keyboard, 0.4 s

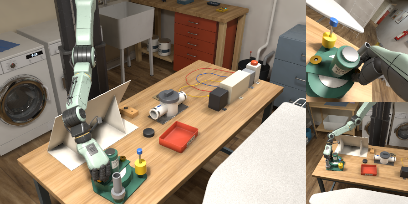R -215 897 892, -2 100 4, 63 4 -77, 7, tips 19 37 148, 23 74 151, 9 53 84, -14 50 76. Base. Camera 1819, -1 53 85, 100 1 0

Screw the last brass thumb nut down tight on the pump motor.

> z9 thumb -1 -12 2 index -1 12 2 B 0 0 -0.1
